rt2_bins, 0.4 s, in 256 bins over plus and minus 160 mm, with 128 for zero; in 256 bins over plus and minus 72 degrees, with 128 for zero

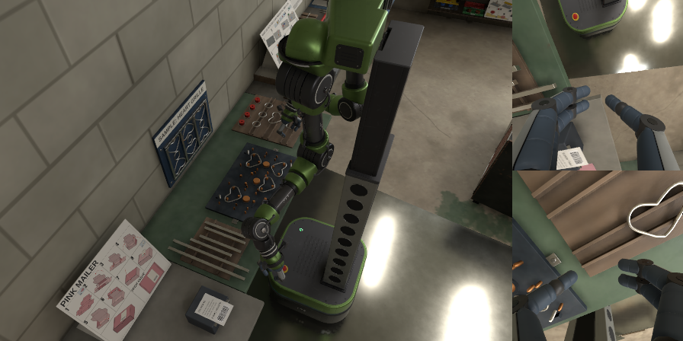R 297 -271 864, -1 -1 -100, -40 -92 1, 53, tips 0 -35 133, 12 35 134, -12 35 134. L 71 471 919, 0 0 -100, -94 34 0, 22, tips 0 20 146, 12 -19 147, -12 -19 147. Base. Camera -174 1029 2211, 29 -58 -76, -91 -42 -4

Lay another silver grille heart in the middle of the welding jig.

0 133 72 128 129 127 58 149 128 128 128 128 128 128 128 128 128 128 128 128 128 128 128 211 128 128 128 128 128 128 128 128 128 128 128 128
